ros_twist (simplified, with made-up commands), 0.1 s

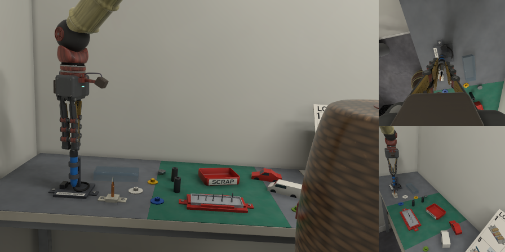R 811 15 951, 0 0 -100, 45 -89 -1, 19. Camera 97 529 1197, 54 -81 -21, -82 -56 7

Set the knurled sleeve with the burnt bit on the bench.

twist: {linear: {x: 0.001, y: 0.003, z: 0.005}, angular: {x: 0.00, y: -0.01, z: 2.10}}
gripper: {position: 0.010}
